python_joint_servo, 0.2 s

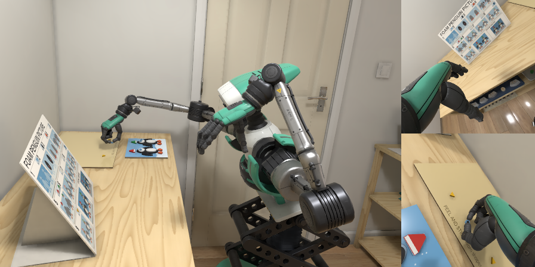R joints 115 59 -82 68 101 -64 -22, 706 -363 35, 0 0 -100, 86 50 0, 1, tips 17 34 106, 19 57 108, 7 44 68, -10 41 61, -21 40 55. L joints 158 90 -65 125 110 -115 40, 339 331 273, 1 0 -100, -100 1 -1, 96, tips 15 12 123, 21 -106 124, 4 -106 125, -13 -107 122, -28 -104 102. Torso joints 66. Base. Camera 528 1135 561, -15 -94 -29, -99 13 7
right.servo_j([1.999, 1.021, -1.427, 1.195, 1.759, -1.122, -0.391])
right.gripper.move(0.001)
right.move_thumb(0.017, 0.034, 0.106)
right.move_index(0.019, 0.057, 0.108)
right.move_middle(0.007, 0.044, 0.068)
right.move_ring(-0.010, 0.041, 0.061)
right.move_little(-0.021, 0.040, 0.055)
left.servo_j([2.757, 1.565, -1.141, 2.186, 1.919, -2.012, 0.697])
left.gripper.move(0.096)
left.move_thumb(0.015, 0.012, 0.123)
left.move_index(0.021, -0.106, 0.124)
left.move_middle(0.004, -0.106, 0.125)
left.move_ring(-0.013, -0.107, 0.122)
left.move_little(-0.028, -0.104, 0.102)
torso.move(0.066)
base.move(0.000, 0.000, 0.000)

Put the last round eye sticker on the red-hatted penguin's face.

right.servo_j([2.056, 1.189, -1.464, 1.455, 1.756, -1.129, -0.282])
right.gripper.move(0.000)
right.move_thumb(0.017, 0.036, 0.105)
right.move_index(0.018, 0.055, 0.107)
right.move_little(-0.020, 0.040, 0.056)
left.servo_j([2.760, 1.560, -1.137, 2.181, 1.921, -2.017, 0.698])
torso.move(0.065)
